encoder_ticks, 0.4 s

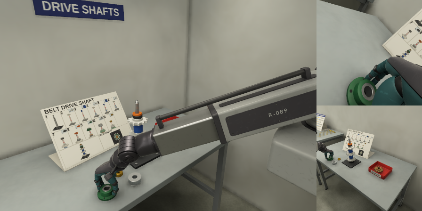R joints -52 69 160 -25 -38 40, 511 533 25, 0 -1 -100, 89 45 0, 53, tips 15 13 122, 24 81 123, 6 80 122, -9 31 78, -18 32 70. Torso joints 693. Base. Camera -82 680 560, 79 -51 -33, -55 -84 -1
1458,2836,160,1763,1616,2507,53,15,13,122,24,81,123,6,80,122,-9,31,78,-18,32,70,693,0,0,2048

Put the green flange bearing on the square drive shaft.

1458,2836,160,1763,1616,2506,47,15,18,122,24,79,123,6,81,123,-9,31,77,-18,32,71,693,0,0,2048
